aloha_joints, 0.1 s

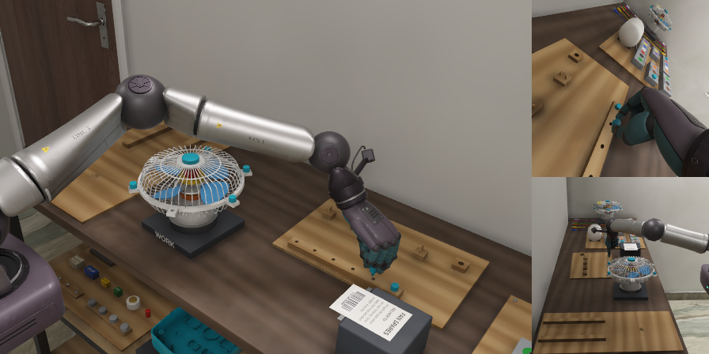R joints 3 74 -70 63 44 49 40, 582 -432 56, 0 0 -100, 0 -100 0, 2, tips 15 35 124, 16 60 125, 7 44 66, -10 41 58, -21 41 52. Torso joints 635. Base. Camera -213 -782 751, 68 52 -52, 63 -78 3
[0.048, 1.296, -1.217, 1.103, 0.767, 0.850, 0.690, 0.02, 0.015, 0.035, 0.124, 0.016, 0.060, 0.125, 0.007, 0.044, 0.066, -0.010, 0.041, 0.058, -0.021, 0.041, 0.052, 0.635, 0.000, 0.000, 0.000]

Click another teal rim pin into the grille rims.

[-0.045, 1.185, -1.233, 1.243, 0.743, 0.831, 0.601, 0.00, 0.015, 0.042, 0.122, 0.017, 0.053, 0.123, 0.006, 0.044, 0.066, -0.010, 0.041, 0.059, -0.021, 0.041, 0.052, 0.635, 0.000, 0.000, 0.000]
